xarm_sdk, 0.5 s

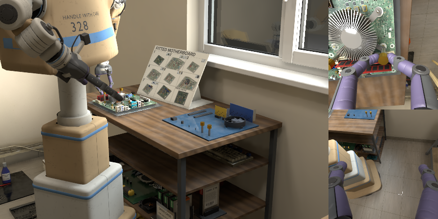R 322 -312 370, 19 74 -65, 93 -35 -12, 126, tips 0 -74 146, 0 74 147. L -241 588 79, -1 0 -100, -54 -84 1, 11, tips 0 14 146, 0 -13 146. Base. Camera 921 -1224 651, -39 87 -30, 91 41 -1
right.set_servo_cartesian([322.5, -311.6, 369.7, -169.7, -48.7, 61.7])
right.set_gripper_position(850)
right.move_thumb(0.0, -74.4, 146.1)
right.move_index(0.0, 73.6, 146.7)
left.set_servo_cartesian([-241.0, 587.8, 78.5, 179.6, 0.3, -33.0])
left.set_gripper_position(73)
left.move_thumb(0.0, 14.1, 145.6)
left.move_index(0.0, -13.3, 146.2)
base.move(0.0, 0.0, 0.0)

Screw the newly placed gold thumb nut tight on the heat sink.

right.set_servo_cartesian([322.4, -311.7, 369.6, -169.5, -48.7, 61.6])
left.set_servo_cartesian([-240.5, 586.6, 78.8, 180.0, -0.2, -93.9])
left.set_gripper_position(0)
left.move_thumb(0.0, -9.1, 133.8)
left.move_index(0.0, 19.0, 127.2)
